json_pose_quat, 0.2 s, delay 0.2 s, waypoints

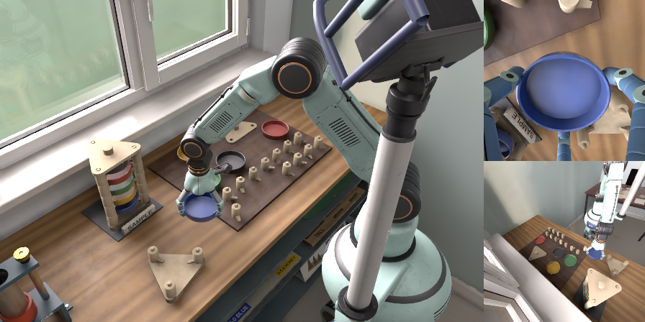R 450 208 114, 1 -1 -100, -65 76 -1, 102, tips 0 -60 147, 50 29 147, -51 29 147. Base. Camera -195 761 1041, 50 -56 -66, -74 -67 2
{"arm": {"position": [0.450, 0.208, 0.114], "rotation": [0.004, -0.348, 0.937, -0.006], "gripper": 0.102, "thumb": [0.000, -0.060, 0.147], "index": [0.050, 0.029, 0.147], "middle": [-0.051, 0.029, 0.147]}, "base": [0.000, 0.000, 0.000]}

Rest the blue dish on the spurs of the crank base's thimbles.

{"arm": {"position": [0.419, 0.301, 0.114], "rotation": [0.003, -0.331, 0.944, -0.003], "gripper": 0.087, "thumb": [0.000, -0.051, 0.147], "index": [0.037, 0.022, 0.147], "middle": [-0.038, 0.022, 0.147]}}
